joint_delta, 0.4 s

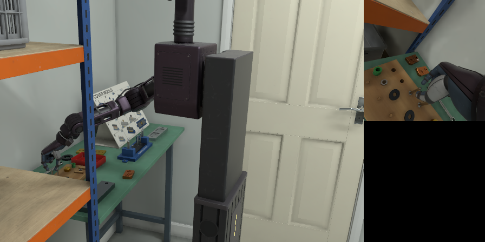R joints 54 9 -83 68 30 -49 46, 546 84 81, 0 0 -100, 89 46 0, 9, tips 13 24 105, 13 55 106, 5 37 62, -8 34 55, -18 33 50. Torso joints 798. Base. Camera -370 1015 663, 36 -88 -30, -92 -39 4

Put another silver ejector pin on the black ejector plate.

R491492499475494519495500t500499500i500500500m500500500l500500500 B500500500
